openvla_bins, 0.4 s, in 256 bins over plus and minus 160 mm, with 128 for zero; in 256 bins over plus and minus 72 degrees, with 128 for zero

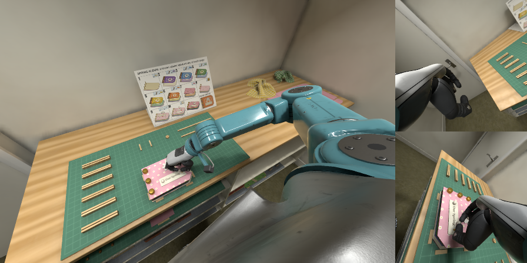R -70 152 549, 1 68 74, -100 -1 3, 1, tips 18 34 106, 19 56 108, 7 45 62. L -516 176 61, 0 68 73, 60 58 -54, 13, tips 17 -27 107, 17 -67 108, 6 -44 74. Base. Head -37 47. Camera 571, 0 -68 -73

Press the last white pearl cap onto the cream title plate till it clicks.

132 129 134 128 128 128 0 128 128 128 128 128 128 128 128 128 128 128 128 128 128 128 35 128 128 128 128 128 128 128 128 128 128 128 128 128 128
